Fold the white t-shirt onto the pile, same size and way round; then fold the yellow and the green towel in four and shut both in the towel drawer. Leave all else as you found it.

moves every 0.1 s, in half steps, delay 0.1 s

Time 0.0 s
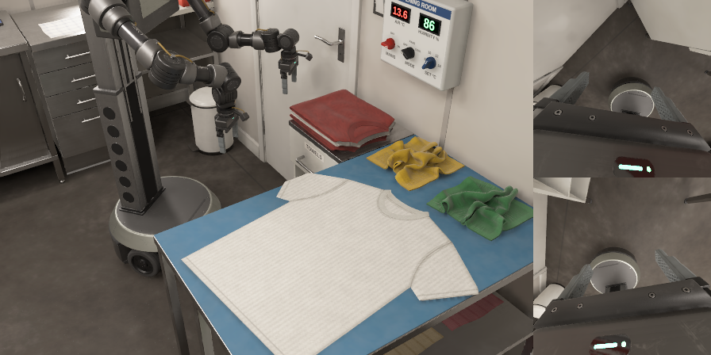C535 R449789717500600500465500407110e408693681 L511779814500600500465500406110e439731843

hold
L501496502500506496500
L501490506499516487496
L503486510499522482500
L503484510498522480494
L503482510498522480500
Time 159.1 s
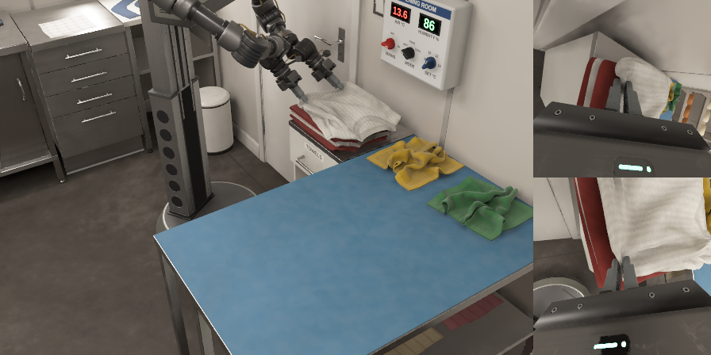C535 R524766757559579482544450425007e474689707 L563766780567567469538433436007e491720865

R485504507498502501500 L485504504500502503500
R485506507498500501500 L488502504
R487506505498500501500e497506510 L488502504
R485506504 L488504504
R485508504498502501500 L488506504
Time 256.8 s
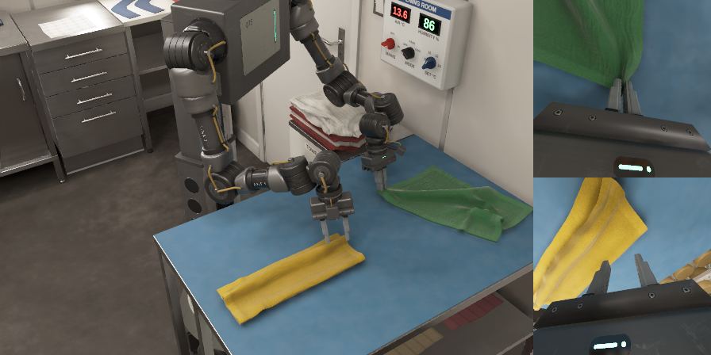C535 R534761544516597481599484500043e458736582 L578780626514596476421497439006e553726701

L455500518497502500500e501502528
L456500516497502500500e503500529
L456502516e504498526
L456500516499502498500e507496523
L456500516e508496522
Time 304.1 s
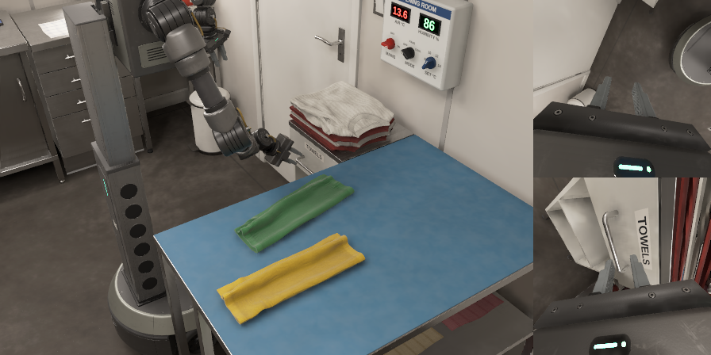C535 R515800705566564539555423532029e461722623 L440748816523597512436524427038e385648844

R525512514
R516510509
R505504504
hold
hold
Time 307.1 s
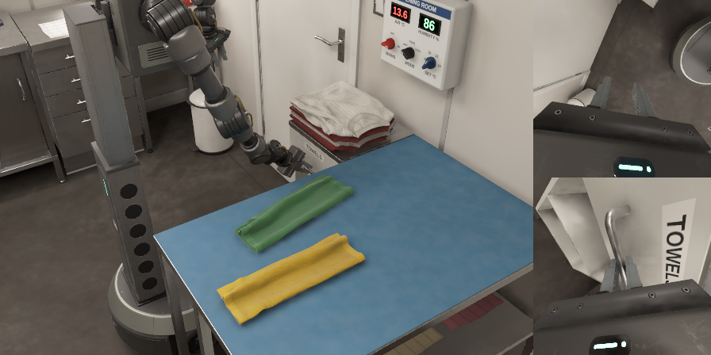C535 R526817711567564538556423532013e460724650 L440748816523597512436524427038e385648844

hold
R499502497500500500500
hold
hold
hold
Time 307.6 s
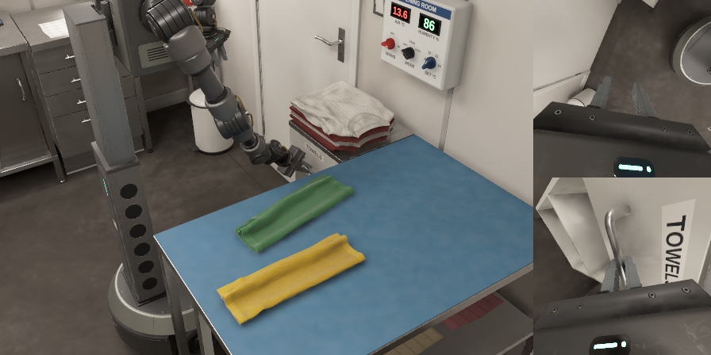C535 R526817711566564539555423532012e460723649 L440748816523597512436524427038e385648844

R497502497
R493502496
R490502493
R486502491
R481502488
R474502483
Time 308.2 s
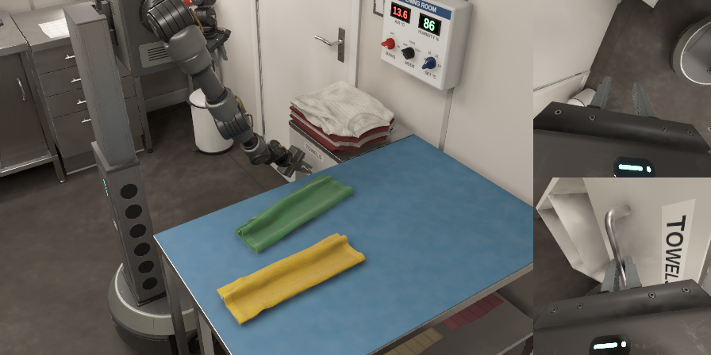C535 R525817711566564539555423532012e460724648 L440748816523597512436524427038e385648844

R466502481
R459502477
R456502473
R460502475
R467502479
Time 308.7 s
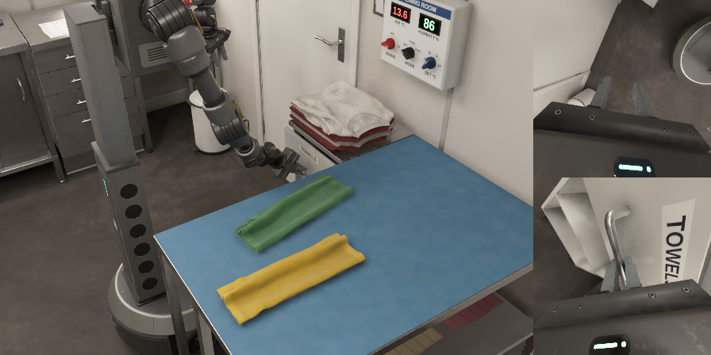C535 R518817706567564538555423532012e456726639 L440748816523596512436524427038e385648844

R469502480
R467502479
R463502478
R463502478
R465502478
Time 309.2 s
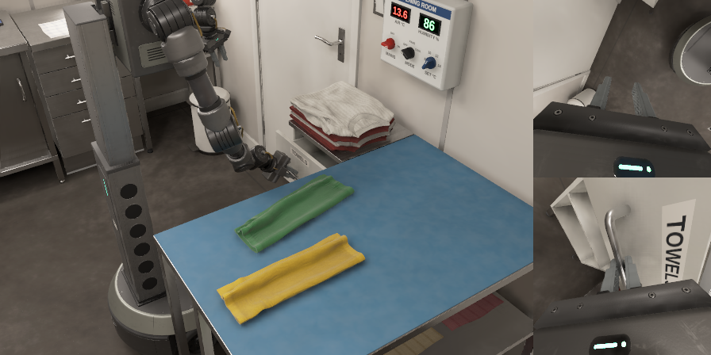C535 R509817702567564538555423533012e452727632 L440748816523597512436524427038e385648844

R465502478
R465502478
R465502478
R465502478
R463502478
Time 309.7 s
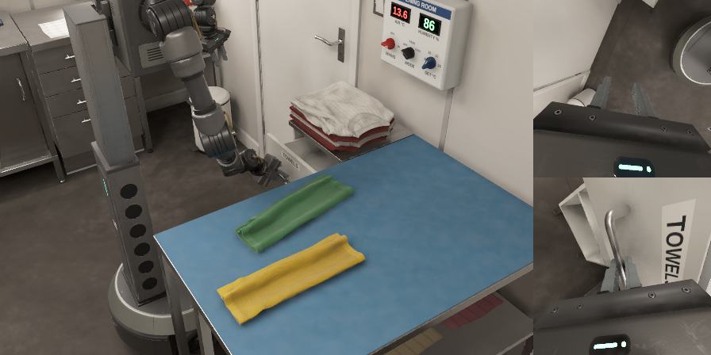C535 R502817697567564538555423533012e449727627 L440748816523597512436524427038e385648844

R463502478
R465502478
R465502478
R468502482
R475502486
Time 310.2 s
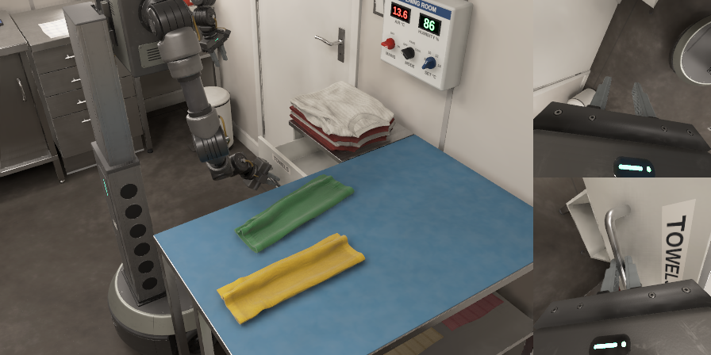C535 R492817691567564538555423533012e443728620 L440748816523597512436524427038e385648844

R484502491
R488502492
hold
hold
hold
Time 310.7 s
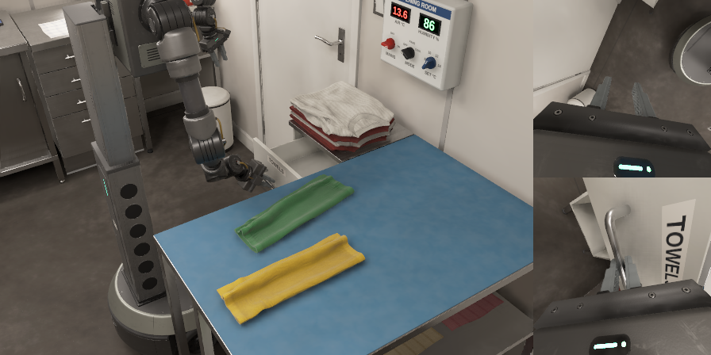C535 R489817690567564538555423533012e442728619 L440748816523597512436524427038e385648844

R495502496
R492500493
R488500492
R488500492
R488500492
R488500492
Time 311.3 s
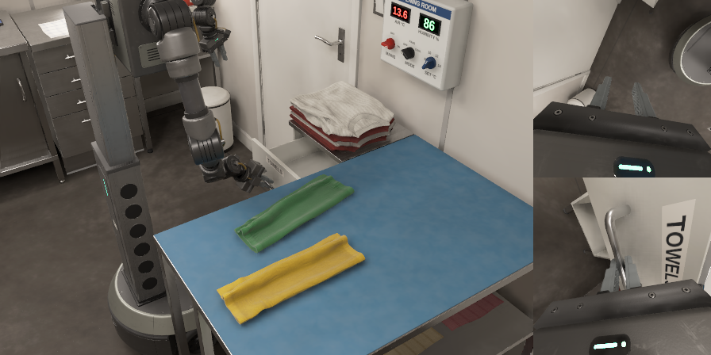C535 R487817689566564538555423533012e441728618 L440748816523597512436524427038e385648844

R488500492
R488500492
R488500492
R488500492
R488500492
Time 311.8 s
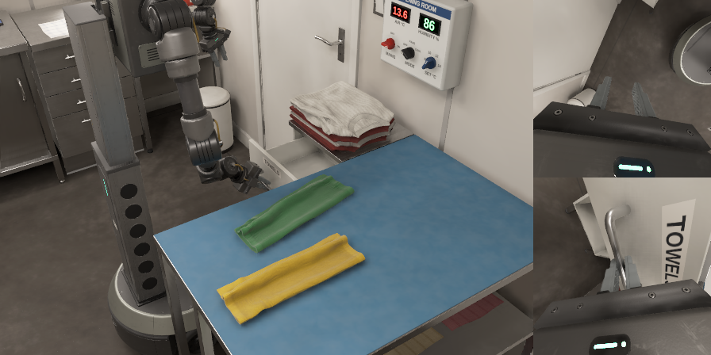C535 R484817687566564538555423533012e439728616 L440748816523597512436524427038e385648844

R488500492
R490500493
R488500492
R488500492
R490500493
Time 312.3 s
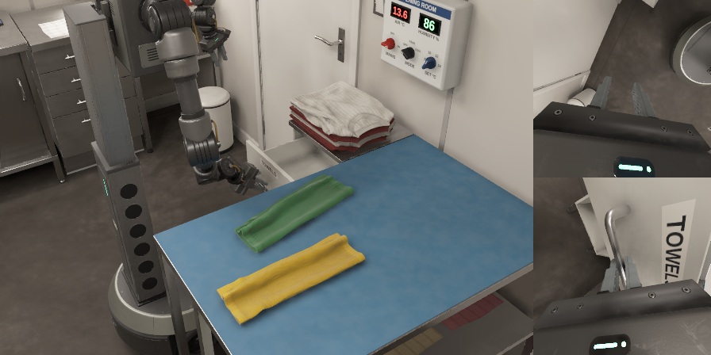C535 R481817685566564538555423533012e437728615 L440748816523597512436524427038e385648844

R490500493
R490500493
R490500493
R490500493
R488500492
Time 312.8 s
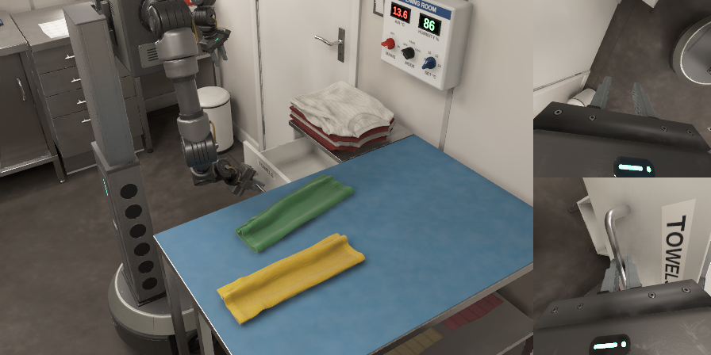C535 R479817684566564538555423533012e436727614 L440748816523597512436524427038e385648844

R488500492
R488500492
R490500493
R490500493
R490500493
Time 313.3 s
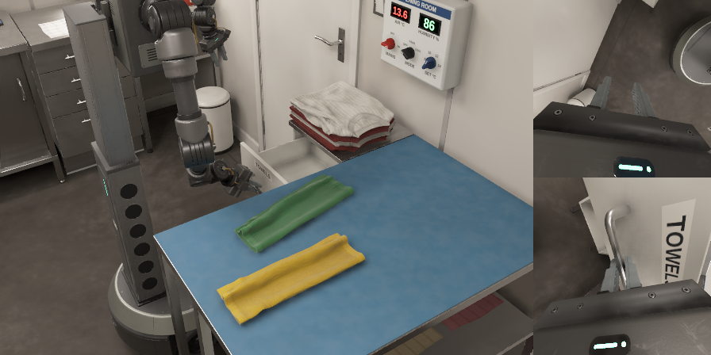C535 R476817682566564538555423533012e434727613 L440748816523597512436524427038e385648844

R488500492
R488500492
R488502492
R490502493
R490502493
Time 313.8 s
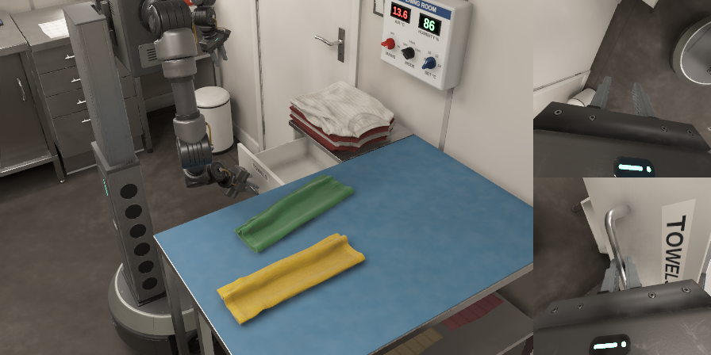C535 R473817681566564539555423533012e433727612 L440748816523597512436524427038e385648844

R490502493
R490502493
R488502492
R490502493
hold
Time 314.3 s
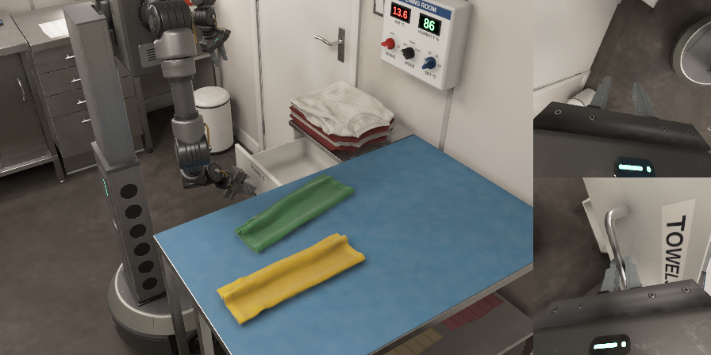C535 R471817679566564539555423532012e431727611 L440748816523597512436524427038e385648844

hold
hold
R500500500
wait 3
R500500500500500500510
hold
hold
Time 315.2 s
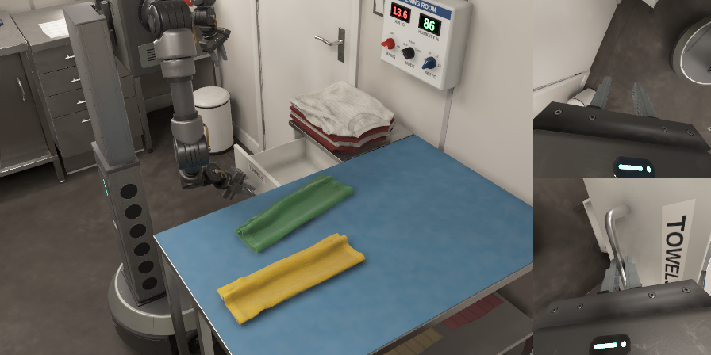C535 R470817679566564539555423533022e431727611 L440748816523597512436524427038e385648844

hold
R500500500500500500508
hold
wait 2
R496496499
R490490493
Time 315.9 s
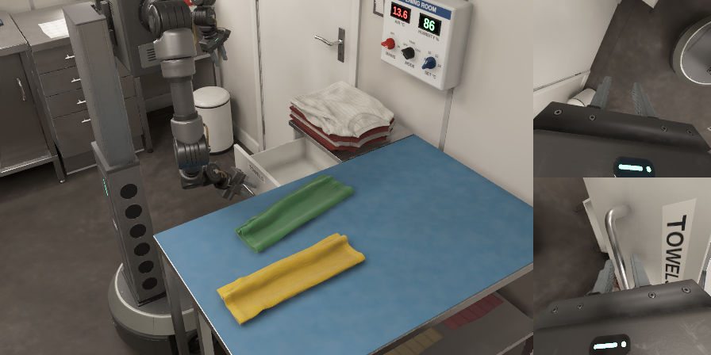C535 R470817679566564539555423533030e431727610 L440748816523597512436524427038e385648844

R481484488
R477478486
R476470484501502503500
R482460484502508507500
R487454489505514510504
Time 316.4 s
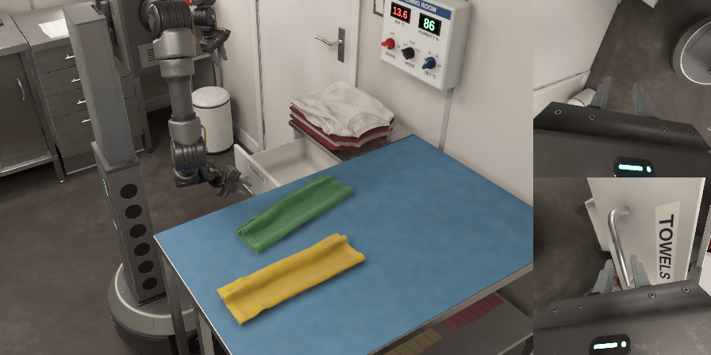C535 R465811675566565538557424532030e429724603 L440748816523597512436524427038e385648844

R491452489507516511500
R493452487507514513505
R498452485505514512500
R500454485505514510500
R500456485507516511500
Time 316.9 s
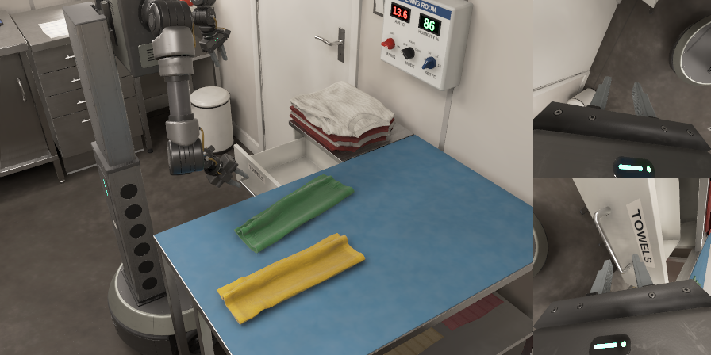C535 R463799672563570533567429521035e429721596 L440748816523597512436524427038e385648844

R500458485507516511504e507488479
R504460487505514510500e508490482
R509462486505516510500
R511464485507524511500
R514464483509528511503
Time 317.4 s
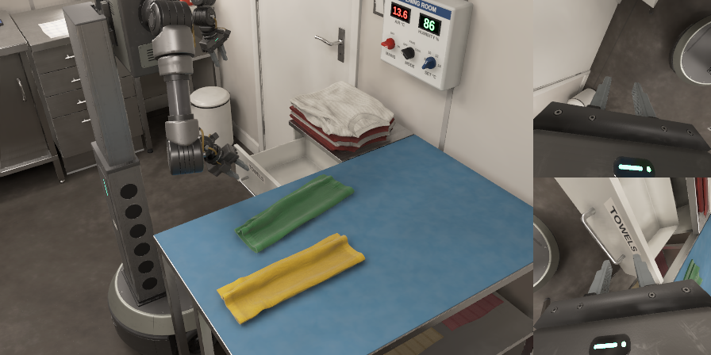C535 R465787668560575527577436505039e429718590 L440748816523597512436524427038e385648844

R518464483511530512500
R525462481511530512500
R531462481511532512500e485500500
R534462479509532511504e472502502
R536464478510530509500e461502504
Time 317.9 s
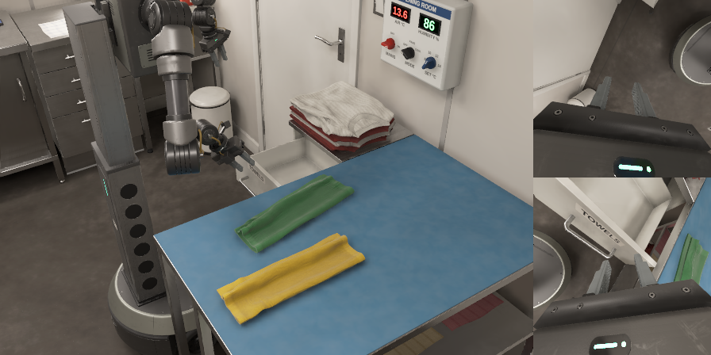C535 R471777663558580518581446477046e426718589 L440748816523597512436524427038e385648844

R539464475510530509500e467502506
R540466473509530511500e473506512
R543466472509530511504e480510517
R545470470509530511500e483512522
R544474468510532509500e478514529
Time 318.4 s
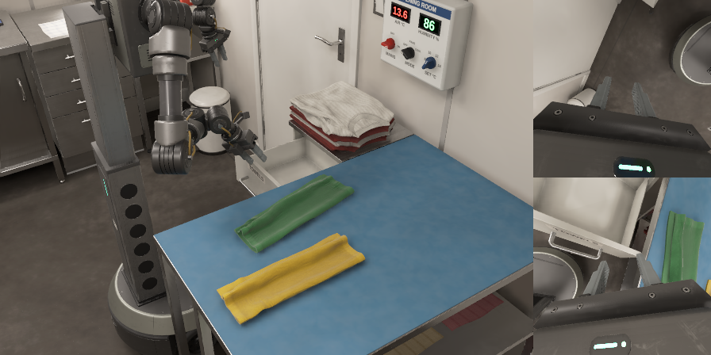C535 R481768656553584510576458451050e420719592 L440748816523597512436524427038e385648844

R542476467510532509500e480518538
R539480464509530511503e494520540
R539484464511530512500e542504507
R537488461509530511500e574488473
R535492456509530511500e532498498
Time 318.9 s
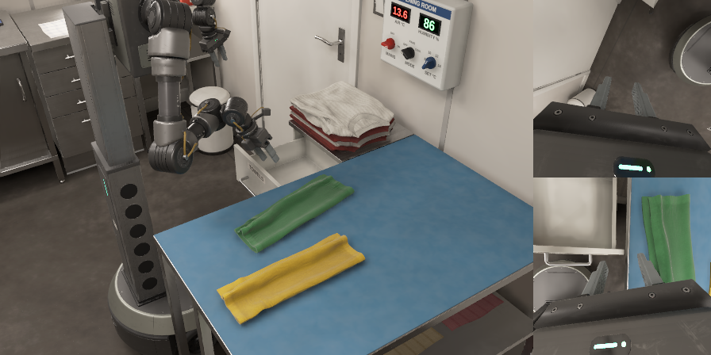C535 R490763649547588505564470430053e420722597 L439748816523596512436524427038e385648844

R530496453509532511505e485514529
R522500450508534507500e475516534
R521498446505534504500e481512528
R523500440505534504500e480512531
R525502434507534504505e484512539
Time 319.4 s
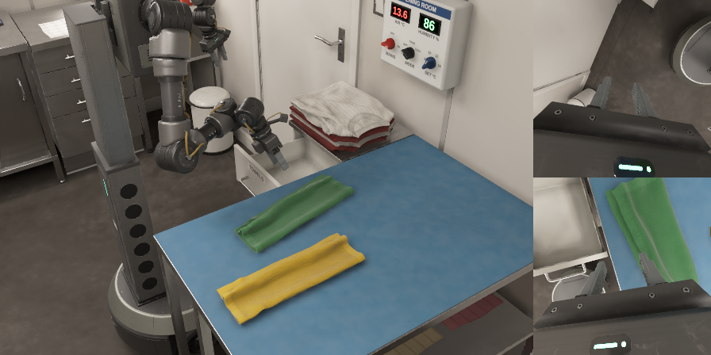C535 R499761635540592498540481410058e420724603 L439748816523597512436524427038e385648844

R524502430507534504500e487514540
R523502428505534504500e499510531
R520500424505534504500e507508525
R518500422505536504505e518504516
R518500422505536504500e526500504
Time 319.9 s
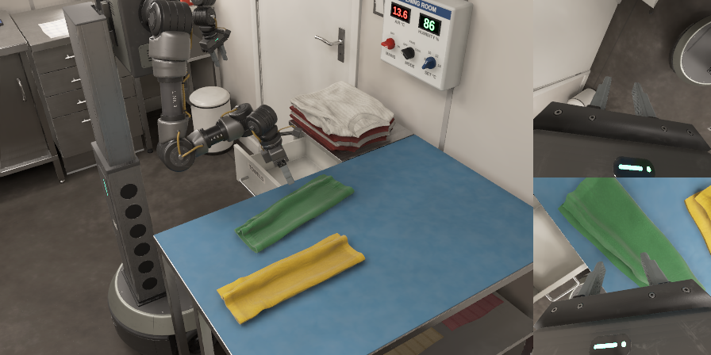C535 R505761616535594492511488401068e421728612 L440748816523597512436524427038e385648844

R519500420505534504500e532500498
R518500417507534504500e531502501
R515500421506534506505e532500498
R512500422505536506500e535494488
R511500424505536504500e538490480
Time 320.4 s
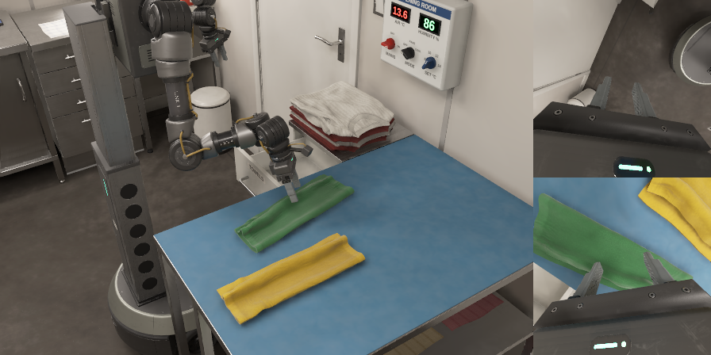C535 R509762597528595489483494402073e428728612 L440748816523597512436524427038e385648844

R511500426505534504500
R506502427507532504500
R503502425506530506500e534492492
R499504424505528506503e535492494
R494508418505528506500e539490489
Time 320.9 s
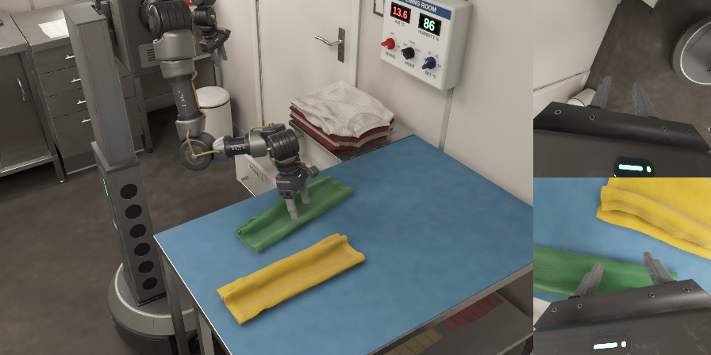C535 R511762575519597487452498413073e440725608 L440748816523597512436524427038e385648844

R490510413506528506500
R484514411506526506500
R484516411505526506500
R482518417505526506500
R482516423505528506500
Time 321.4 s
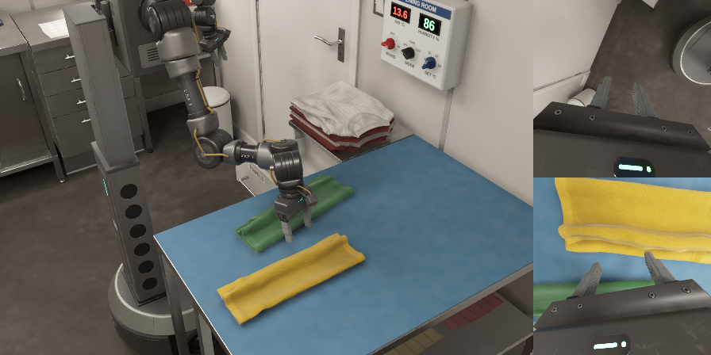C535 R508765554512599489434500425076e450722605 L440748816523597512436524427038e385648844

R482518429505528506500
R485520441505526506500
R487520454506526506500
R493520470505522506500
R496520480501514503500
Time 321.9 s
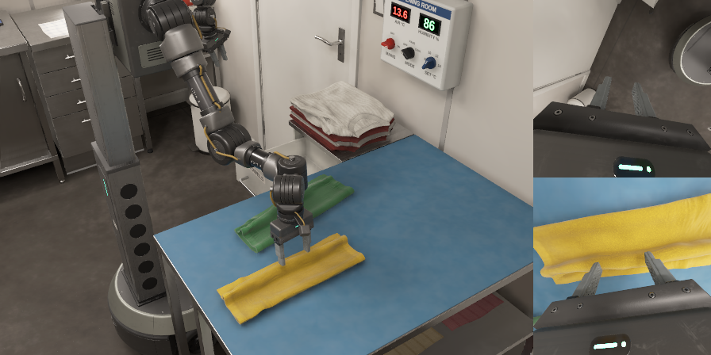C535 R504771537504600494416500446076e464713599 L440748816523597512436524427038e385648844

R498520487
R499520489
R501524492
R500528494
R499524496
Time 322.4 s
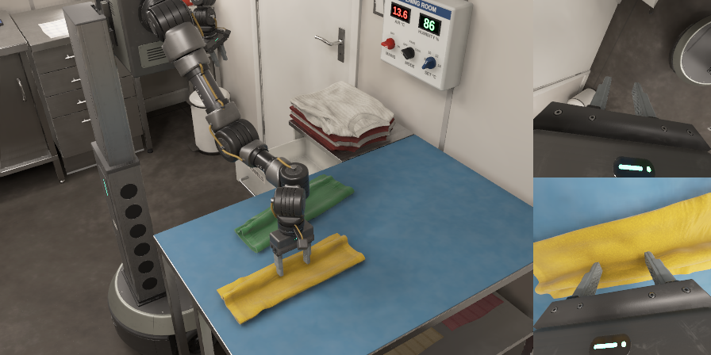C535 R503776534503600494414499449076e467712599 L440748816523597512436524427038e385648844

hold
hold
hold
R500500500
hold
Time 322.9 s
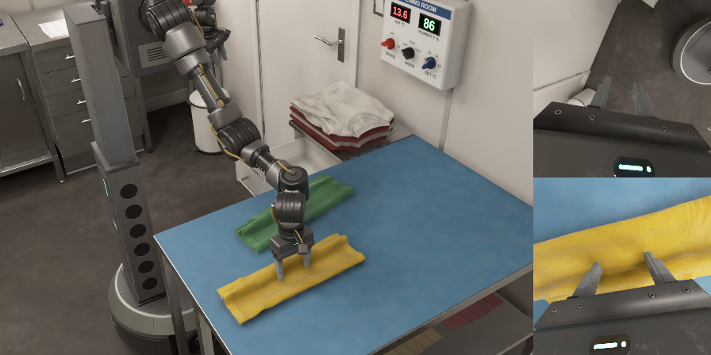C535 R503780533503600494414499449076e468711599 L440748816523597512436524427038e385648844

hold
R502508501
R504518501
R504518501
R502512501
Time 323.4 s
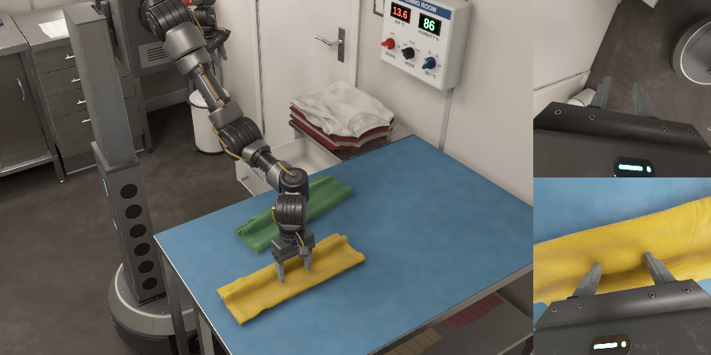C535 R504782533503600494414499449076e469711599 L440748816523597512436524427038e385648844

R500508500500500500497
R500508500
R501508498
R500506500500500500490
hold
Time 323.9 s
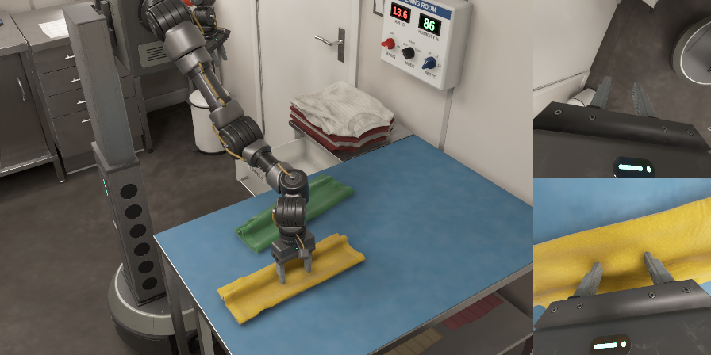C535 R504783533503600494414499449066e470710599 L440748816523597512436524427038e385648844

R498508499
hold
R500506500500500500494
R500508500
R500508500500500500492
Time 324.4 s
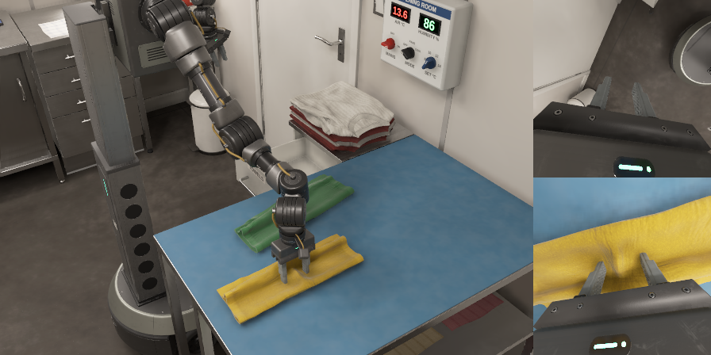C535 R504783533503600494414500449060e470710599 L440748816523597512436524427038e385648844

hold
R500508500499500502492
hold
R498508499502500501493
hold
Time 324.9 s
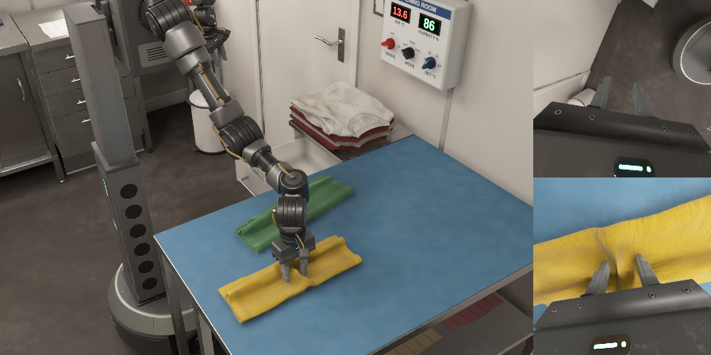C535 R504783533503600494414499449041e470710599 L440748816523597512436524427038e385648844

R498508499500500500492
hold
R499508502499498502492
hold
R499508502500500500492
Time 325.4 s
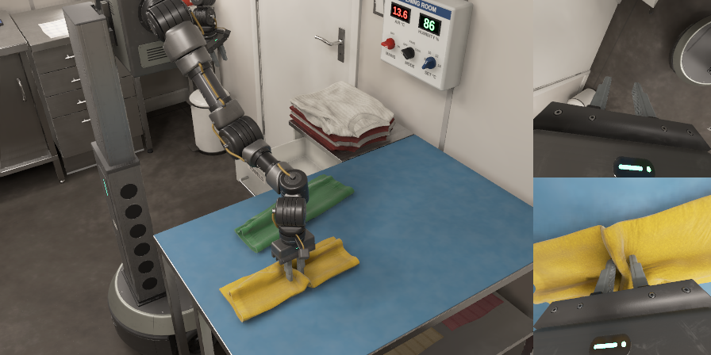C535 R504783533503600494414499448026e470710599 L440748816523597512436524427038e385648844

hold
R497508501502500501492
hold
R498508499499500502493
R498508499499500502493
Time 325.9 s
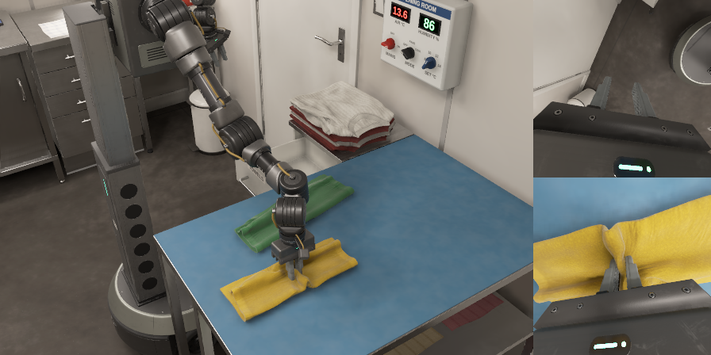C535 R504783533503600494414500449010e470710599 L440748816523597512436524427038e385648844

R497510501499500502495
R497508501500500500495
R498508499502500501495
hold
hold
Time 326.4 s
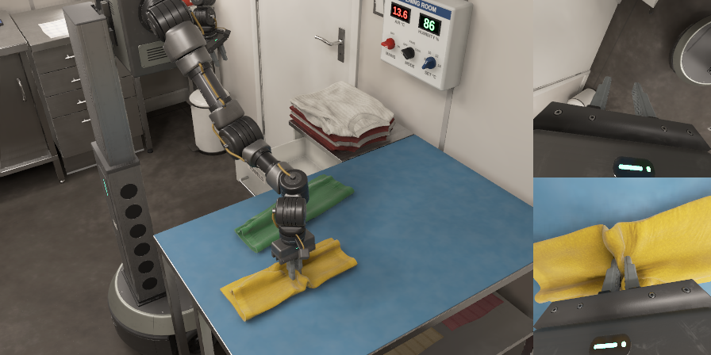C535 R504783533503600494414500449010e470710599 L440748816523597512436524427038e385648844

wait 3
R501502498
Re480512502
Re468520502
Re463522503
Re468518502
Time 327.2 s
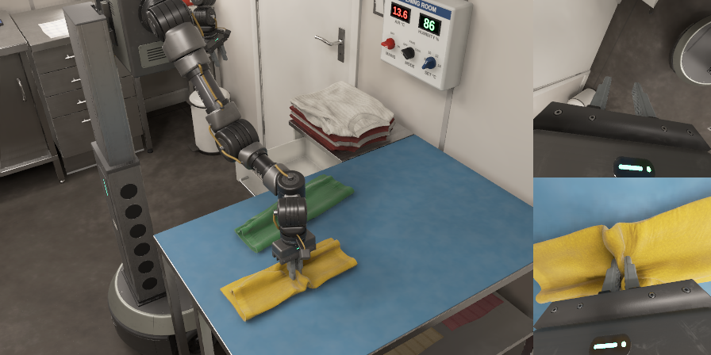C535 R504783533502600494414499449009e465713599 L440748816523597512436524427038e385648844

Re470514501
R498502499e473512500
R497498501498500499500e478510504
R497494501e483510507
R497486501497498497500e487508507
